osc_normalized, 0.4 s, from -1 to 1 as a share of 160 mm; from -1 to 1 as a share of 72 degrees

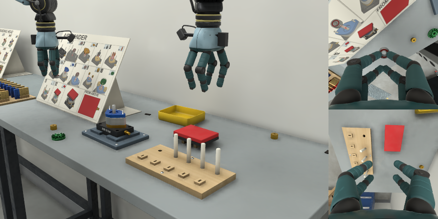R 424 -261 1069, 0 0 -100, 100 5 0, 44, tips 18 -30 131, 19 30 131, -19 31 131, -19 -31 131. L 304 309 1038, -1 1 -100, -62 -79 0, 8, tips 19 14 129, 19 -11 129, -19 -5 130, -19 5 130. Base. Camera -238 -785 1258, 67 68 -29, 71 -70 -1

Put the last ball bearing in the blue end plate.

[0.000, 0.000, 0.000, 0.000, 0.000, 0.000, 0.21, 0.000, 0.000, 0.000, 0.000, 0.000, 0.000, 0.000, 0.000, 0.000, 0.000, 0.000, 0.000, 0.037, -0.607, 0.043, 0.003, 0.000, -0.059, 1.00, 0.000, 0.000, 0.000, 0.000, 0.000, 0.000, 0.000, 0.000, 0.000, 0.000, 0.000, 0.000, 0.000, 0.000, 0.000]
